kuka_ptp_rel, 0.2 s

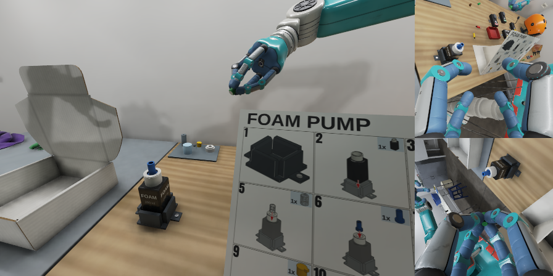R joints 82 86 -80 108 -31 55 -16, 426 -225 301, 0 78 -62, -81 -36 -46, 5, tips 0 -9 123, 10 0 123, 0 10 123, -8 0 123. L joints 54 66 -33 111 -54 65 -36, 415 151 338, -4 -85 -52, 11 -53 84, 56, tips 0 40 124, 30 0 124, 0 -30 124, -30 0 124. Torso joints 469. Base. Head -24 21. Camera 161 -38 302, 85 -38 -35, -41 -91 0

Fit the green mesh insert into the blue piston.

R: PTP_REL {A1 -6.17, A2 -4.46, A3 4.85, A4 1.23, A5 9.27, A6 -7.54, A7 -6.41}
R: GRIP(0.0)
L: PTP_REL {A1 -5.30, A2 -6.43, A3 1.18, A4 -0.18, A5 0.74, A6 -8.43, A7 -3.36}
L: GRIP(37.9)
L: SET_thumb({thumb_x 0.0, thumb_y -8.1, thumb_z -1.0})
L: SET_index({index_x 0.0, index_y 0.0, index_z -0.9})
L: SET_middle({middle_x 0.0, middle_y 0.0, middle_z -0.9})
L: SET_ring({ring_x 0.0, ring_y 0.0, ring_z -0.9})
